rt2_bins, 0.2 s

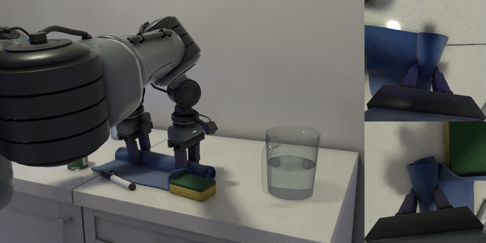R 668 -81 18, 7 -1 -100, -98 17 -7, 42. L 700 84 20, 20 -4 -98, 96 -17 20, 36. Base. Camera -253 -539 398, 86 44 -24, 45 -89 -2

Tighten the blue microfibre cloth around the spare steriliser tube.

0 130 127 133 128 128 128 156 128 128 133 128 129 128 172 128 128 128
